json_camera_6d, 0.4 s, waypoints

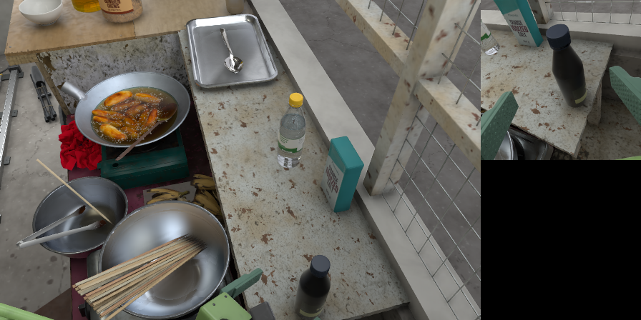R 64 216 621, 60 -17 78, 73 51 -46, 104. Base. Camera 774, -1 -66 -75
{"arm": {"position": [0.064, 0.216, 0.621], "rotation": [0.320, -0.844, -0.430, 0.729, 0.509, -0.457], "gripper": 0.104}, "base": [0.000, 0.000, 0.000]}

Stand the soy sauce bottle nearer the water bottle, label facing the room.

{"arm": {"position": [0.082, 0.214, 0.616], "rotation": [0.258, -0.839, -0.479, 0.769, 0.478, -0.424], "gripper": 0.104}, "base": [0.000, 0.001, 0.000]}
